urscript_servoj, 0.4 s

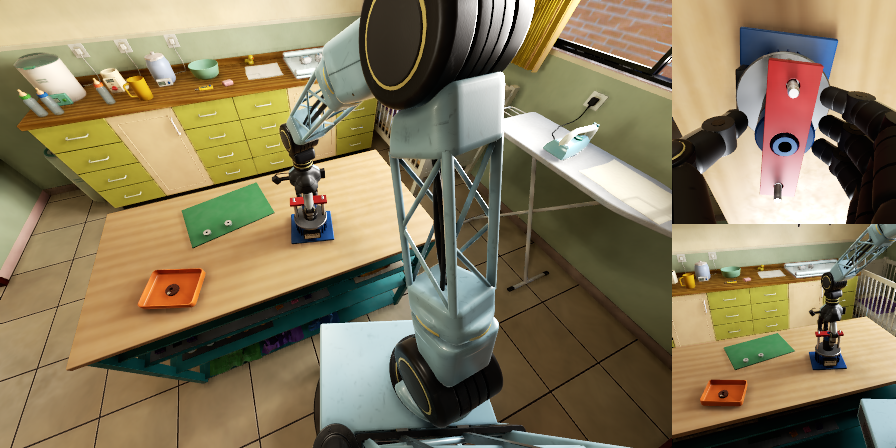R joints -21 25 8 110 -5 45 23, 598 276 145, 0 0 -100, 99 14 0, 71, tips 0 -49 175, 30 43 178, 0 46 178, -30 43 178. Torso joints 520. Camera 15 200 784, 61 -2 -79, -4 -100 0
servoj([-0.3637, 0.4319, 0.1381, 1.9244, -0.0860, 0.7882, 0.4058])
rq_move(136)
set_thumb([0.000, -0.049, 0.175])
set_index([0.030, 0.043, 0.178])
set_middle([0.000, 0.046, 0.178])
set_ring([-0.030, 0.043, 0.178])
set_torso([0.520])

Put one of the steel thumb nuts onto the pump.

servoj([-0.3616, 0.4180, 0.1396, 1.9182, -0.0828, 0.8083, 0.4024])
rq_move(156)
set_thumb([0.000, -0.042, 0.175])
set_index([0.030, 0.036, 0.177])
set_middle([0.000, 0.039, 0.178])
set_ring([-0.030, 0.036, 0.178])
